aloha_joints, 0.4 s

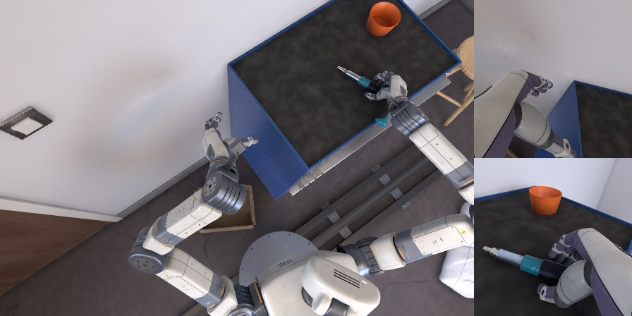R joints -1 131 10 104 87 -49 97, 575 -437 980, 50 19 -84, 59 -79 18, 45, tips 16 18 124, 21 77 125, 4 77 125, -12 78 122, -27 80 109. L joints 124 31 -61 89 80 -97 115, 525 71 1171, 37 -70 -61, -82 -55 13, 96, tips 15 12 123, 21 -106 124, 4 -106 125, -13 -107 122, -28 -104 102. Torso joints 394. Base. Camera 273 160 1924, 23 -8 -97, -34 -94 0
[2.166, 0.534, -1.057, 1.557, 1.389, -1.700, 2.003, 1.00, 0.015, 0.012, 0.123, 0.021, -0.106, 0.124, 0.004, -0.106, 0.125, -0.013, -0.107, 0.122, -0.028, -0.104, 0.102, -0.023, 2.287, 0.180, 1.809, 1.518, -0.857, 1.686, 0.47, 0.016, 0.018, 0.124, 0.021, 0.077, 0.125, 0.004, 0.077, 0.125, -0.012, 0.078, 0.122, -0.027, 0.080, 0.109, 0.394, 0.000, 0.000, 0.000]

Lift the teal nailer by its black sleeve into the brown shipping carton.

[2.165, 0.533, -1.057, 1.555, 1.389, -1.699, 2.002, 1.00, 0.015, 0.012, 0.123, 0.021, -0.106, 0.124, 0.004, -0.106, 0.125, -0.013, -0.107, 0.122, -0.028, -0.104, 0.102, -0.028, 2.286, 0.176, 1.813, 1.511, -0.854, 1.693, 0.38, 0.014, 0.021, 0.124, 0.021, 0.072, 0.125, 0.004, 0.073, 0.125, -0.012, 0.074, 0.122, -0.027, 0.074, 0.109, 0.393, 0.000, 0.000, 0.000]
